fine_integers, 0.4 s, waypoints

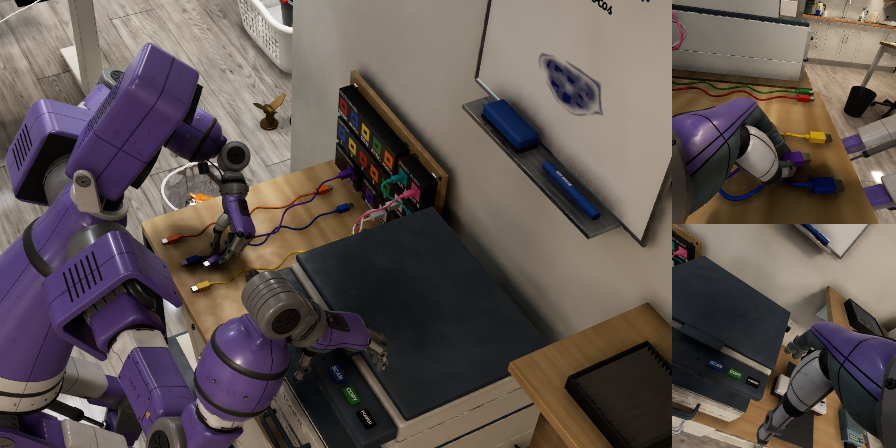R 341 -481 459, 0 0 -100, 100 0 0, 96, tips 15 -12 123, 21 106 124, 4 106 125, -13 107 122. L 353 176 23, -59 -23 -78, -36 93 0, 3, tips 15 -33 124, 16 -57 126, 7 -44 66, -10 -41 57. Base. Camera -61 -1308 1675, 30 64 -71, 92 -38 4
34088,-48142,45865,-22197,-22205,7,9600,1495,-1203,12307,2111,10564,12424,395,10632,12533,-1254,10667,12163,35310,17627,2315,4481,-24264,1601,271,1506,-3309,12385,1635,-5749,12569,654,-4411,6564,-990,-4143,5711,0,0,0

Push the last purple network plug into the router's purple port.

34050,-48139,45881,-22200,-22206,5,9600,1492,-1200,12307,2112,10562,12425,393,10631,12533,-1256,10666,12164,40102,17757,4826,9775,-24193,2789,0,1718,-4695,11940,1842,-4207,12018,659,-4521,6215,-990,-4232,5532,-6,4,0
